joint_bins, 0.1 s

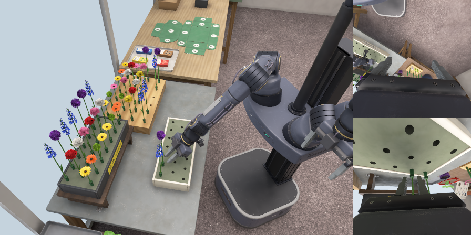R joints -44 80 -43 86 -22 -6 61, 643 -30 853, 66 0 -75, 2 100 2, 26. L joints -26 -22 -25 100 -29 88 -1, 301 371 1234, 19 0 -98, 0 100 0, 110. Torso joints 577. Base. Camera 865 609 1914, -25 -61 -75, -93 37 1

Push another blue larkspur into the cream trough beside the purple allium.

127 119 128 137 125 129 125 61 128 128 128 128 128 128 128 255 128 128 128 128
